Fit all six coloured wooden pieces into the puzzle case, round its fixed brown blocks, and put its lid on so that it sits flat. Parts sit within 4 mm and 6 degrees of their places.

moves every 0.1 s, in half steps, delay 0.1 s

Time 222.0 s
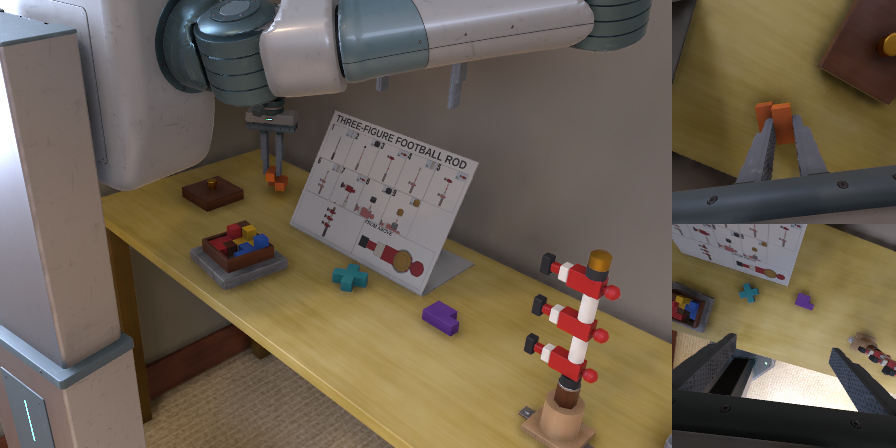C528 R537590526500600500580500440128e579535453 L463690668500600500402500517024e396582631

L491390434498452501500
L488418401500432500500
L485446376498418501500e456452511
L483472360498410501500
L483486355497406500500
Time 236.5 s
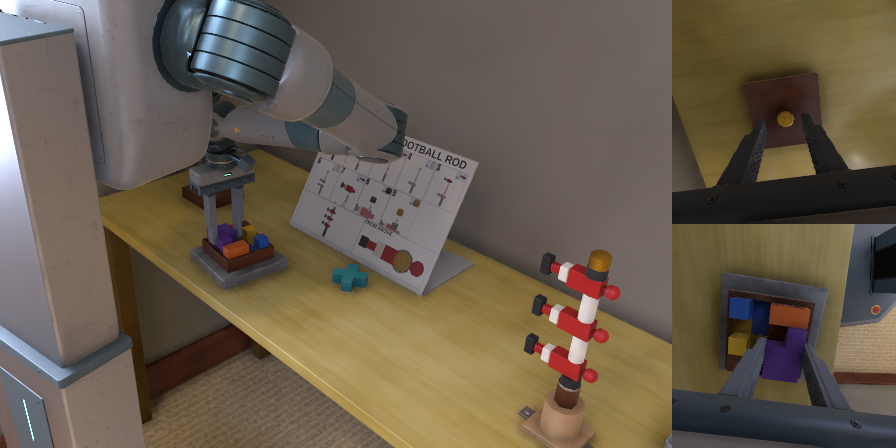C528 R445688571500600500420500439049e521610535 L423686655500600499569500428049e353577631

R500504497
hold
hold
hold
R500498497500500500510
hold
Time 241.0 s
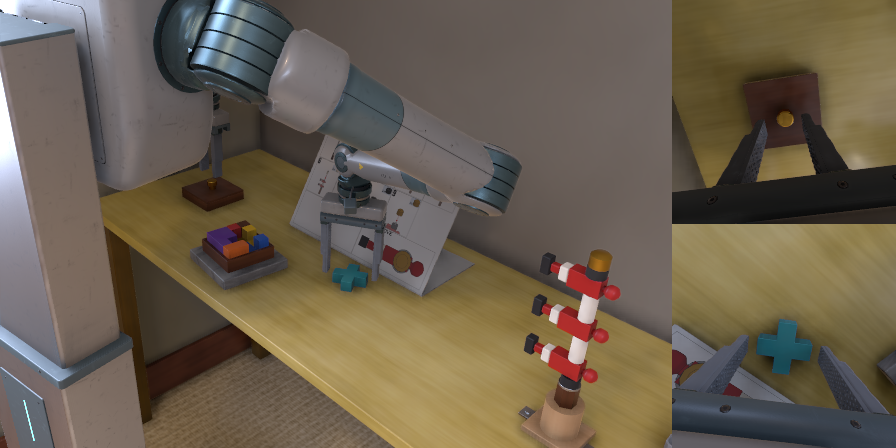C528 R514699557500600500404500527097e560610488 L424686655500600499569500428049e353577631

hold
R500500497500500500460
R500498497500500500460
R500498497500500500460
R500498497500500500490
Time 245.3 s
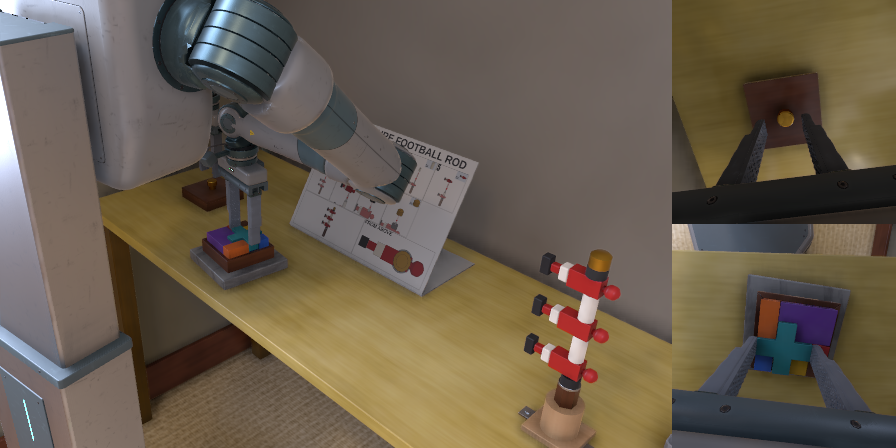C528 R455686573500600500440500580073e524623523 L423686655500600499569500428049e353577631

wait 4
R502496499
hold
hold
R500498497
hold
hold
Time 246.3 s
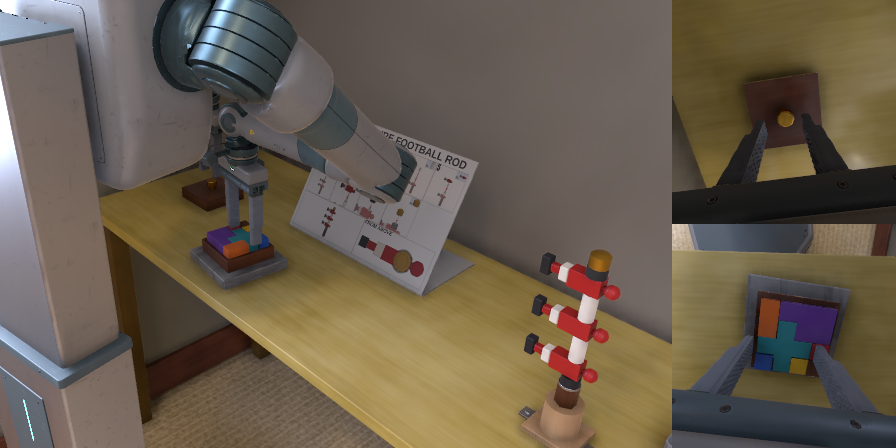C528 R456685573500600500440500580083e524622523 L423686655500600499569500428049e353577631

R500476497 L500518497
R502452496 L502538496
R508416497e523450530 L501550494
R515392494e538420541 L502546496
R535378486e562388543 L502530496
R553378477e574390525 L500516497502500499460
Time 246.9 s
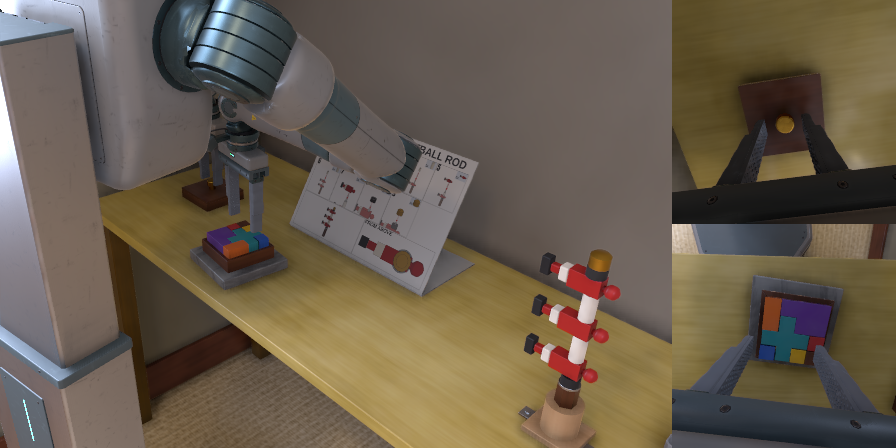C528 R456675573500600500440499580083e527617526 L424693655500600499569499428049e355581630

R580398467e593392497 L500506497502500499460
R604424459e606404465 L500496497502500499460
R622456453e612424436 L499476496
R630478450 L500452497
R622492453 L502416496
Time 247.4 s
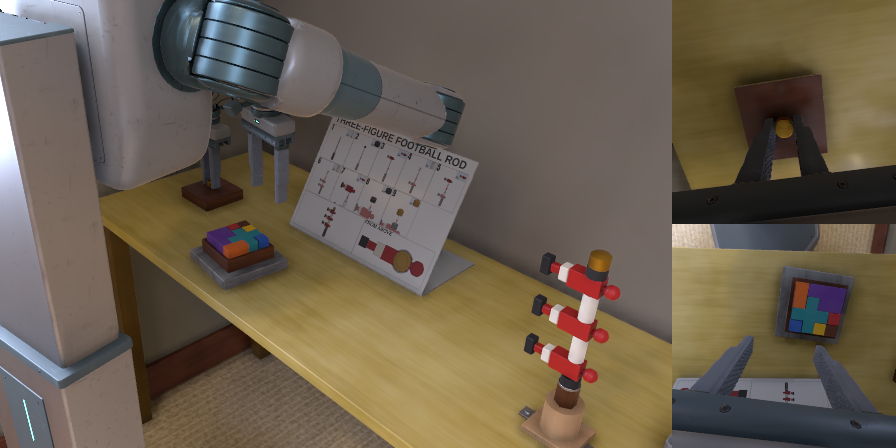C528 R472656567500600501440499580083e546596524 L424695655500600500569499428025e355582630

R608496457 L507390490e480446507
R585498466 L520380467e486442508
R562498476 L538388444498502501500e506450511
R536498485 L556418415498504501500e523472510
R518498491 L570446397498506501500e544490512
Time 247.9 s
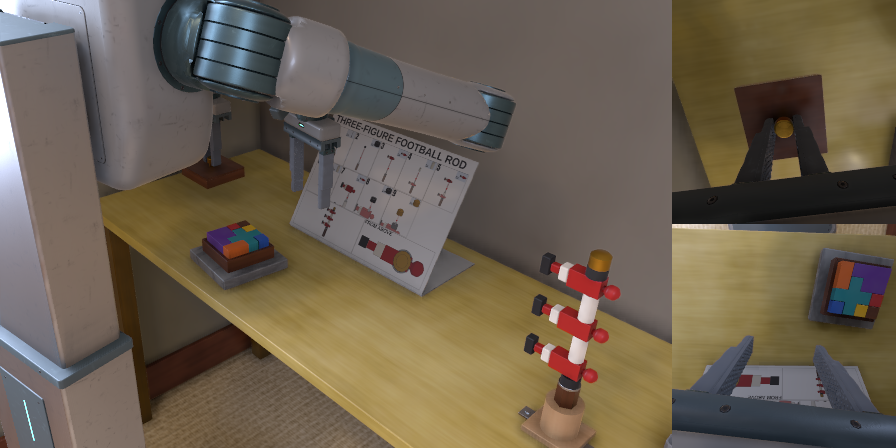C528 R493655560499600500440499580083e560591508 L426675651501600500569500428025e351572631

L576472385500506500500e560502513
L579486378500506500500e570508513
L572492373500506500500
L566496365500506500500
L555496361500506500500
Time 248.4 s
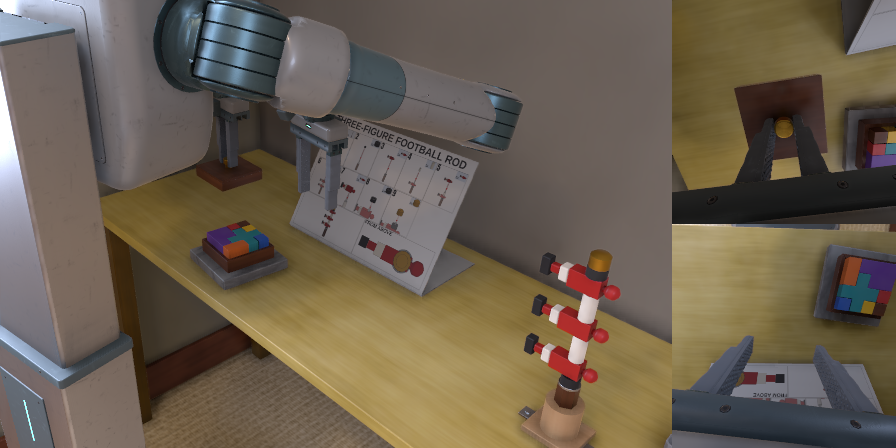C528 R495655559500600500440500580083e562591506 L441669629500600500566500425025e361571633

L545498356500506500500
L533498355497506500500
L523498355497506500500e570528497
L515498354499506498500e574528495
L509502356500506500500
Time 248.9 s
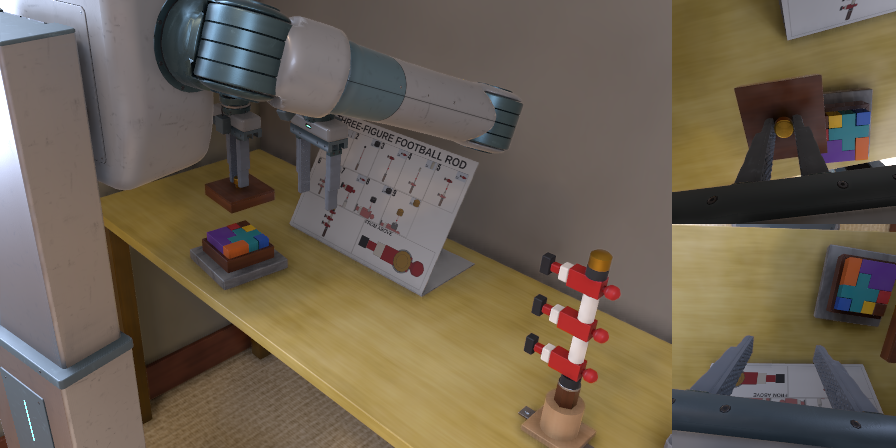C528 R495655559500600500440500580083e562591506 L450669602500600500563500422025e375577634

L506510368
L504516389
L503524420
L500528447
L498522471
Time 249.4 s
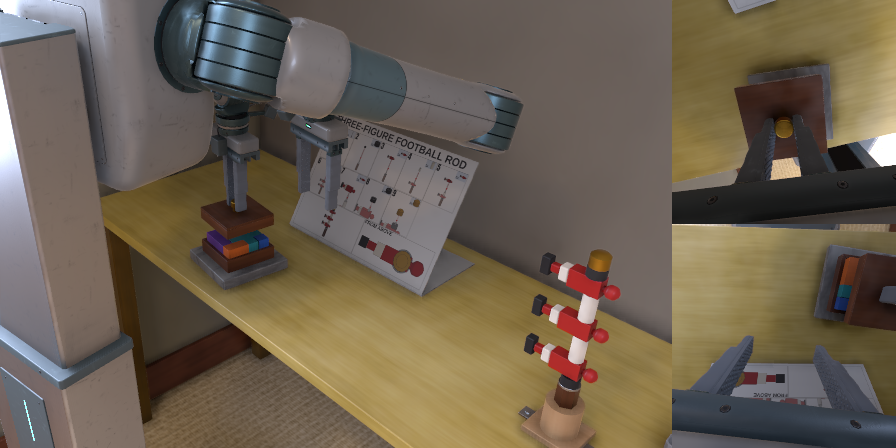C528 R495655559500600500440500580083e562591506 L451672577500600501561500421025e389585631

hold
hold
hold
hold
L502500499
L502504499
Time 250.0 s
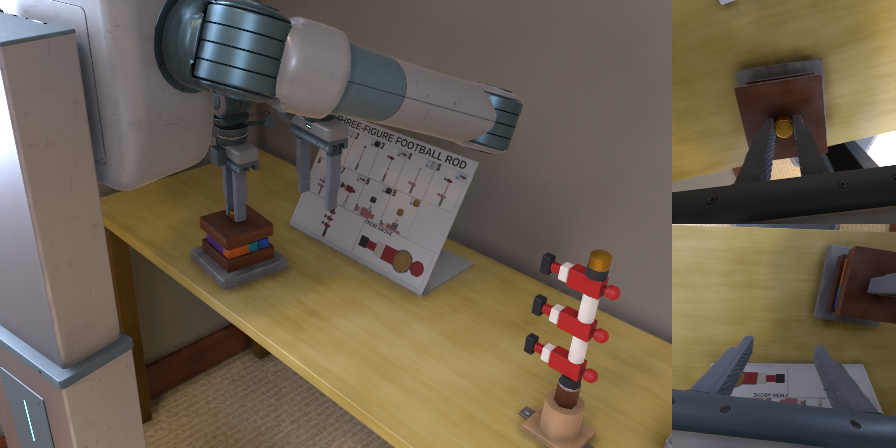C528 R495655559500600500440500580083e562591506 L451675574500600500561500421025e391588630

L502508499
L499510498
L499512498
L499512498
L499512498
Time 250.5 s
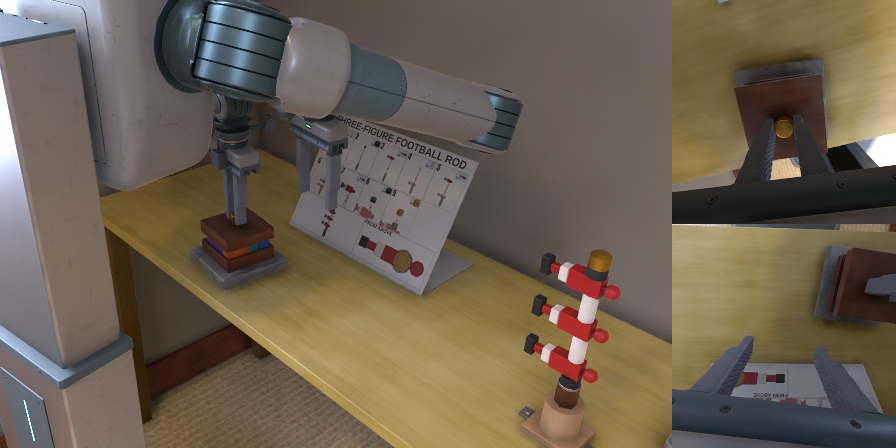C528 R495655559500600500440500580083e562591506 L451677574500600500561500421025e391590629

L499512498
L499514498
L500514497
L500514497
L500512497
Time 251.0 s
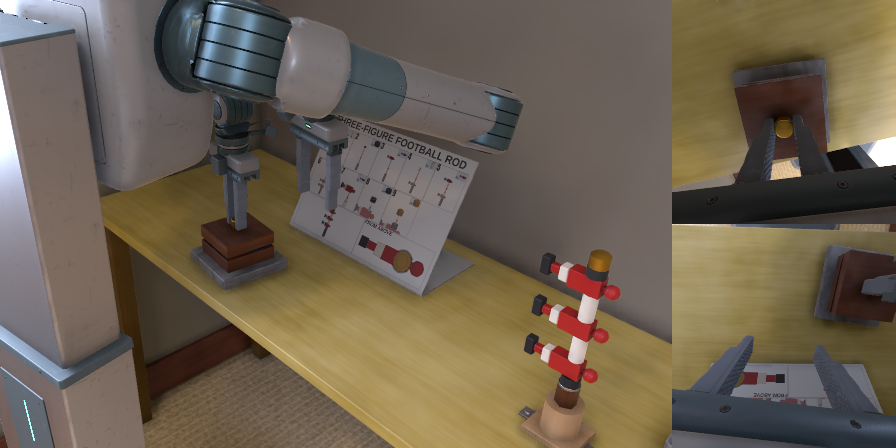C528 R495655559500600500440500580083e562591506 L451680574500600500561500421025e391592629

L499510498
hold
hold
hold
L499498498500500500500
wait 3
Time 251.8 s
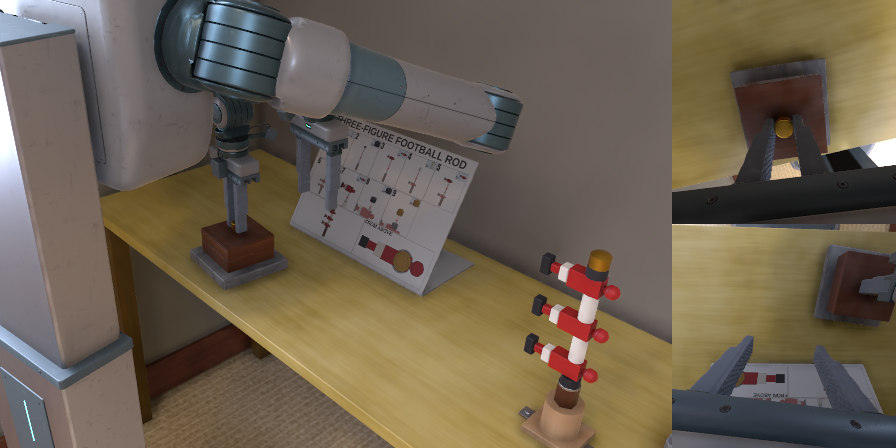C528 R495655559500600500440500580083e562591506 L452681574500600500561500421025e390593628

L499498498500500500510
L499500498
L499502498
hold
hold
hold
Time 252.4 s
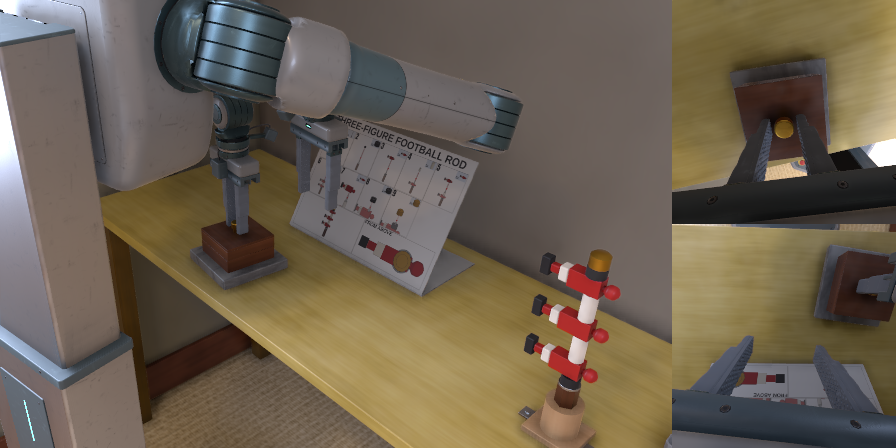C528 R495655559500600500440500580083e562591506 L451682574500600500561500421035e390593628

L499496498500500500540
L499482498500500500540
L499464498500500500540
L500436500500500500540
L499414498500500500540
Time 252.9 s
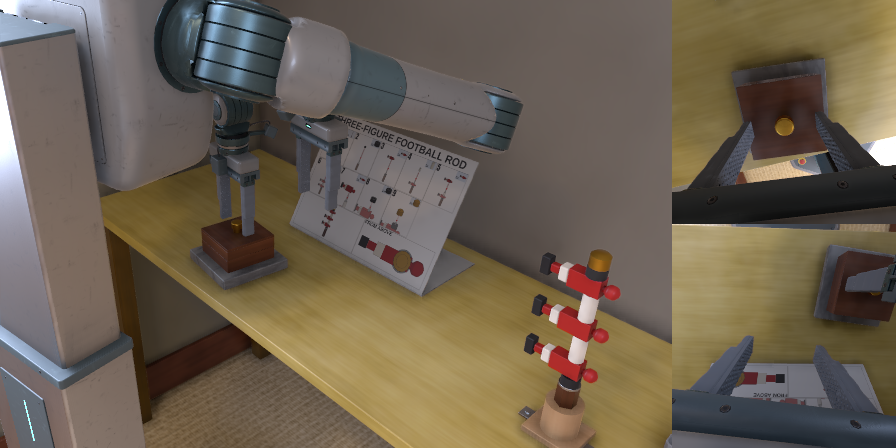C528 R495655559500600500440500580083e562591506 L451679574500600500561500421100e390592629

L499404498500500500514
L498406497e508440517
L500422497
L499440498
L500462497
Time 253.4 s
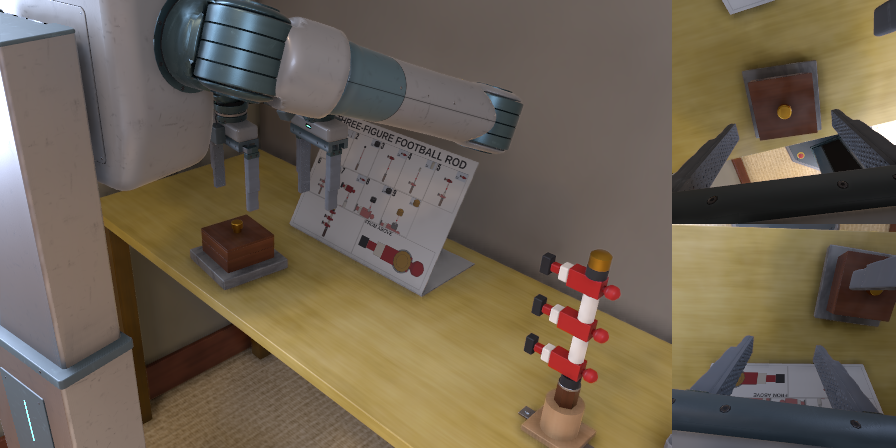C528 R495655559500600500440500580083e562591506 L451662574501600500561499421128e391582632

L499478498
hold
hold
hold
hold
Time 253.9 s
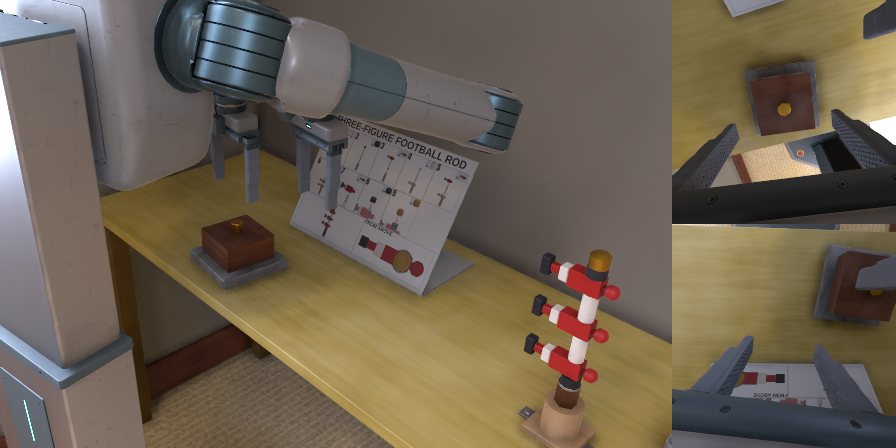C528 R495655559500600500440500580083e562591506 L451658574500600500561499421128e392579632

hold
hold
hold
hold
hold
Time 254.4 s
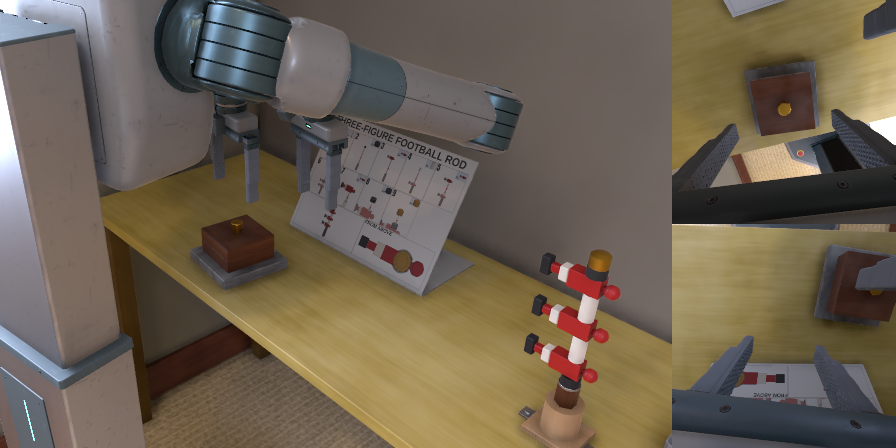C528 R495655559500600500440500580083e562591506 L451658574500600500561499421128e392579632

done
